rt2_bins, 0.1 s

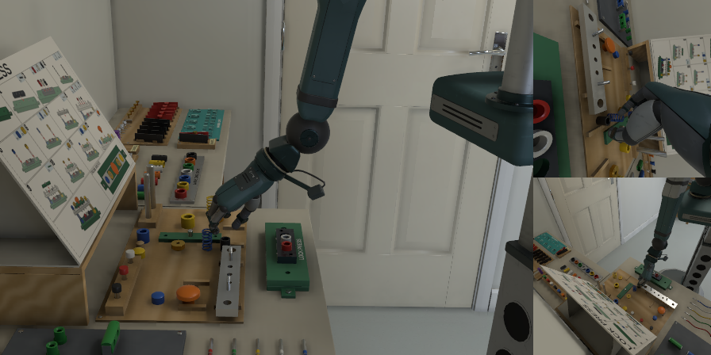R 225 532 53, 46 13 -88, -28 96 0, 15, tips 15 25 124, 16 68 125, 6 43 74. Base. Camera -768 759 558, 89 -27 -37, -28 -96 3

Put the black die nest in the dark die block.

0 128 128 123 128 128 128 215 128 128 128 128 128 128 128 128 128 128 128 128
